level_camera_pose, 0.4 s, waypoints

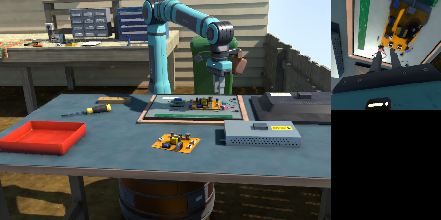R 200 351 1204, 0 100 1, -39 0 92, 24. Base. Camera 1296, -1 33 94, 100 4 0
R550588551500600501461500592024 B500500500

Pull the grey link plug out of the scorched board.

R526588561500600500508500600024
